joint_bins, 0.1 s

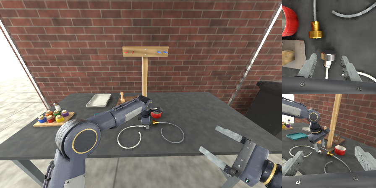R joints 27 -44 -29 128 57 74 62, 255 -313 238, 89 44 -7, 44 -86 25, 110. L joints -36 49 6 63 -24 64 124, 539 -131 65, 26 -18 -95, -93 20 -30, 52. Torso joints 270. Camera 61 -14 553, 88 -13 -46, -15 -99 0

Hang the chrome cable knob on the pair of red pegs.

128 128 128 128 128 128 128 255 129 131 127 129 128 124 128 121 128
